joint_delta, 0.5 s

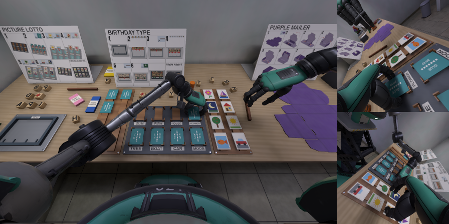R joints 21 58 5 105 100 -104 -65, 397 -334 169, 1 0 -100, 0 100 0, 44, tips 15 17 124, 24 76 125, 6 77 125, -10 40 67, -21 39 59. L joints 49 5 -53 82 59 -74 -37, 447 -130 28, 0 -1 -100, 0 100 -1, 56, tips 15 -11 125, 23 -82 126, 6 -82 126, -10 -41 58, -22 -41 53. Torso joints 252. Base. Head 0 48. Camera 127 0 493, 57 0 -82, 0 -100 0

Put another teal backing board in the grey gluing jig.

R500500500500500500501500t500501501i500500500m500500500r500501499l500500500 L493589551591550446491510t500505500i500495500m500494500r500500502l501502505 B500500500 E500500
